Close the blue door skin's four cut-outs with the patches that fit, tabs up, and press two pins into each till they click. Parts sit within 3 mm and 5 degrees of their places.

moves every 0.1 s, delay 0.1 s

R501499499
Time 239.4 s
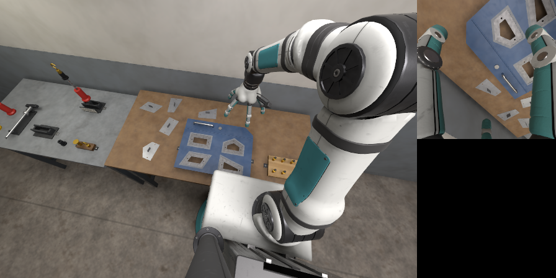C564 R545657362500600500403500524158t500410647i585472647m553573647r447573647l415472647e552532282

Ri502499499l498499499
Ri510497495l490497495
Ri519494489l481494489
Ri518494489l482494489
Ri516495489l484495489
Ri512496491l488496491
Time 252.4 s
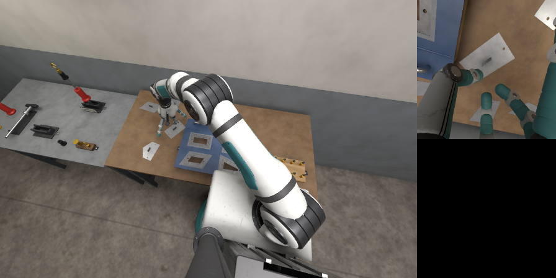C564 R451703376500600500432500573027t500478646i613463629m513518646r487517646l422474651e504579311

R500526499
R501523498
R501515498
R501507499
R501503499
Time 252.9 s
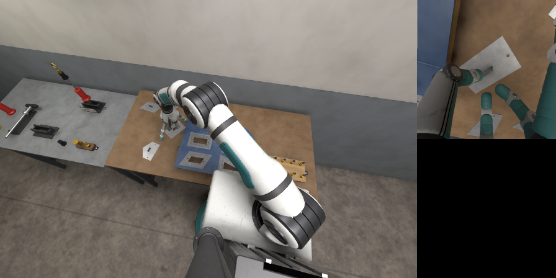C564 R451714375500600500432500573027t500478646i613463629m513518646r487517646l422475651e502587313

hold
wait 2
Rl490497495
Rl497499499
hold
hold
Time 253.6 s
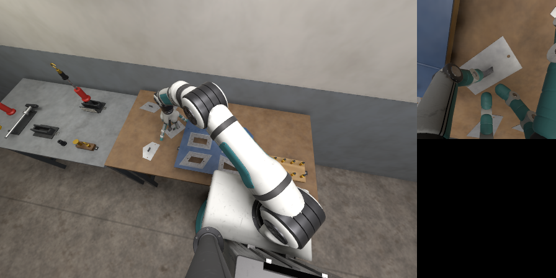C564 R451715376500600500432500573027t500478646i613463629m513518646r487517646l419474651e502588313

Rl501500500
hold
Rl502501500
Rl505502501
Rl507503501
Rl509503501
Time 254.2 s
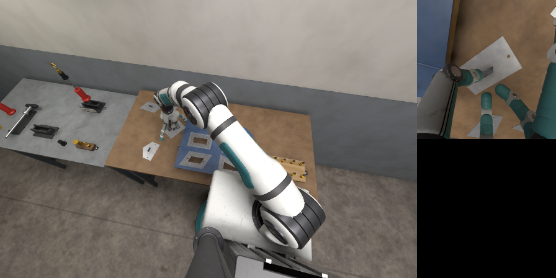C564 R451715376500600500432500573027t500478646i613463629m513518646r487517646l424475651e502588313

Rl509503501
Rl510503500
Rl495498496
Rl509503499
Rl511504499
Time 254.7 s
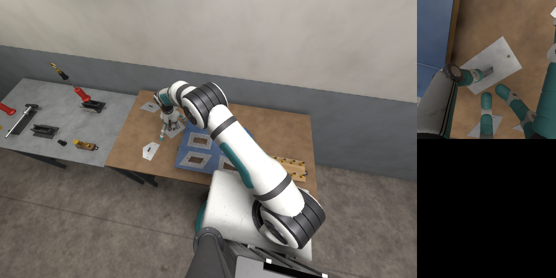C564 R451715376500600500432500573027t500478646i613463629m513518646r487517646l433478651e502588313

Rl516505500
Rl512504498
Rl510503498
Rl508502497
Rl506502497
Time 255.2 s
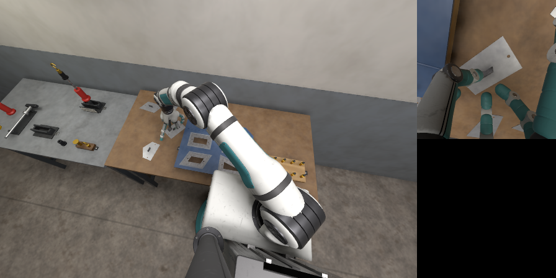C564 R451715376500600500432500573027t500478646i613463629m513518646r487517646l452485649e502588313

Rl504501498
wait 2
R501503499
R501508499
R501513499
R500514499
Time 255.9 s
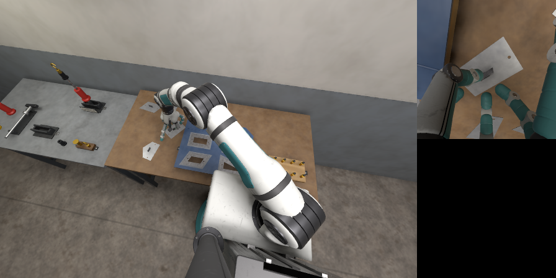C564 R451717376500600500432500573027t500478646i613463629m513518646r487517646l457486647e501590313

R500513498
R501511498
R501508499
R501505499
R501502499
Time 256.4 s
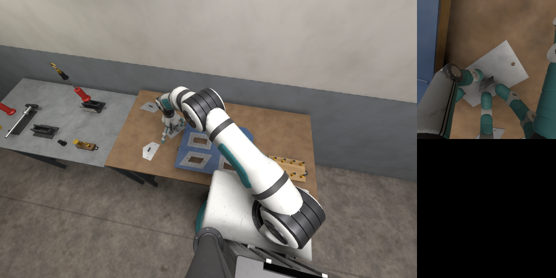C564 R451724375500600500432500573027t500478646i613463629m513518646r487517646l457486647e501595314

hold
hold
hold
Rt500506499m498497500r502497500
Rm496494497r504494497
Rt500506500m496494497r504494497
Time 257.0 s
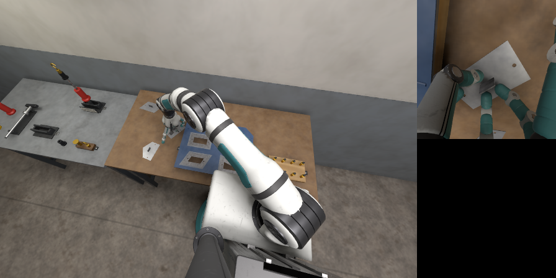C564 R451724375500600500432500573023t500481646i613463629m512516646r488516646l457486647e500596314

Rt500506499m496494496r504494496
Rt500507499m496495497r504495497
Rt500508497m496495497r504495497
Rt500508497m496495498r503496498
Rt500509496m496496497r504496497
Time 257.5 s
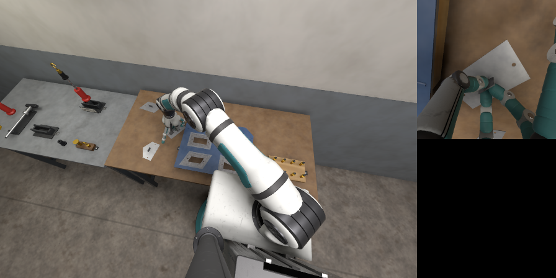C564 R451724375500600500432500573004t500492644i613463629m507508642r493508642l457486647e501596314

Rt500508497m496496497r504496498
Rt500508496m496495496r504496497
Rt500509495m495495496
Rr505495496
R501497499
R501490499
R501481498
R503469497500503501500
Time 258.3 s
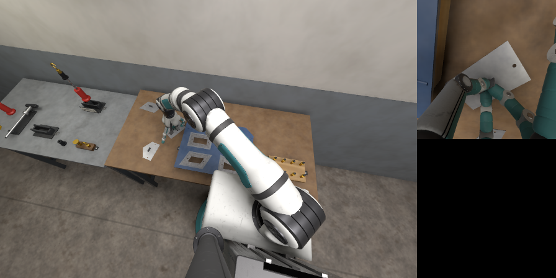C564 R451723375500600500432500573001t500495644i613463629m506508642r494508642l457486647e501594314

R508462494499508500500
R518460490499517500500
R527465484500524500500
R535474479500527500500
R540484475499528500500
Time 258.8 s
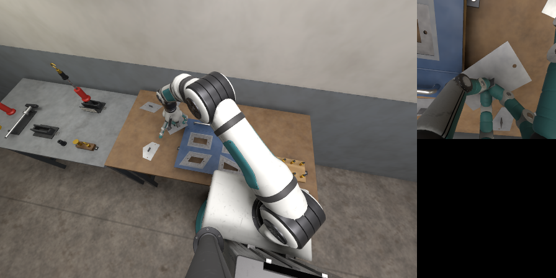C564 R458706371499600500451500587001t500495644i613463629m506508642r494508642l457486647e506576310

R542492474499528500500
R543497474500528499500
R543500474500528499500
R542503475500526500500
R537508478499519500500
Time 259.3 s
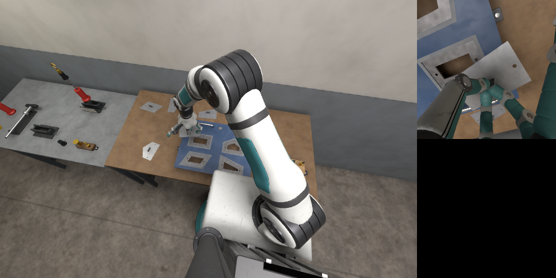C564 R479702358499600500501500600001t500495644i613463629m506508642r494508642l457486647e516559305

R530513482499511499500
R517516489
R506515495
R501510498
R500504499
